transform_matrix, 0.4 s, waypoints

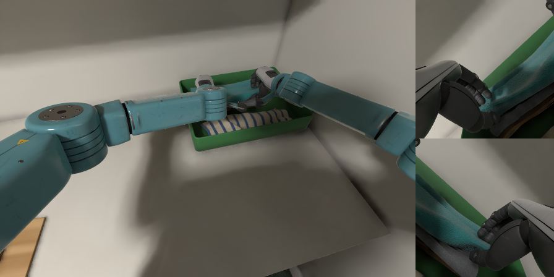R 734 -170 76, 41 9 -91, 89 19 42, 25, tips 15 27 124, 21 67 125, 4 67 125. L 691 11 76, 41 8 -91, -89 -19 -42, 26, tips 15 -26 124, 21 -67 125, 4 -66 125. Base. Head 0 52. Camera 166 0 520, 62 0 -78, 0 -100 0
right matrix: -0.210 0.889 0.406 0.734 0.978 0.192 0.087 -0.170 -0.001 0.416 -0.910 0.076; gripper: 0.025; thumb: 0.015 0.027 0.124; index: 0.021 0.067 0.125; middle: 0.004 0.067 0.125
left matrix: 0.206 -0.890 0.408 0.691 -0.979 -0.188 0.083 0.011 0.003 -0.416 -0.909 0.076; gripper: 0.026; thumb: 0.015 -0.026 0.124; index: 0.021 -0.067 0.125; middle: 0.004 -0.066 0.125
base: 0.000 0.000 0.000
head: 0.000 0.901

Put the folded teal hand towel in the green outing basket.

right matrix: -0.196 0.911 0.363 0.734 0.981 0.182 0.073 -0.168 0.001 0.370 -0.929 0.080; gripper: 0.040; thumb: 0.015 0.018 0.124; index: 0.021 0.076 0.125; middle: 0.004 0.076 0.125
left matrix: 0.189 -0.912 0.365 0.691 -0.982 -0.175 0.070 0.011 0.001 -0.371 -0.928 0.078; gripper: 0.040; thumb: 0.015 -0.017 0.124; index: 0.021 -0.076 0.125; middle: 0.004 -0.076 0.125
base: 0.000 0.001 0.001
head: 0.000 0.909
